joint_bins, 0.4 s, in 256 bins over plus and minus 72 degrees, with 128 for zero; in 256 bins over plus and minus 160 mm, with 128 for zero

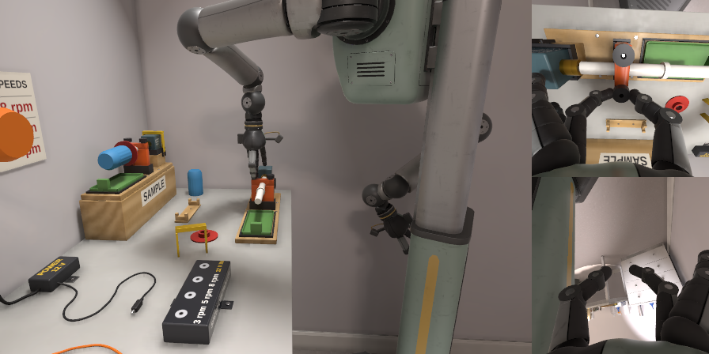R joints -42 15 -28 100 34 -94 86, -40 -223 717, -61 -17 -78, 10 -99 14, 25, tips 0 -22 145, 23 102 129, 0 21 146, -23 101 131. L joints 88 8 -109 94 -71 -3 114, 457 -11 961, 0 0 -100, -46 89 0, 19, tips 0 21 144, 23 -100 131, 0 -16 146, -23 -97 134. Torso joints 875. Base. Camera -167 845 1241, 54 -80 -27, -83 -56 -1

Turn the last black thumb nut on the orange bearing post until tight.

128 128 128 128 128 128 128 50 128 128 128 128 128 128 128 128 128 128 128 128 138 124 115 130 141 136 46 6 128 120 121 128 134 132 128 137 116 128 134 133 128 128 128 128
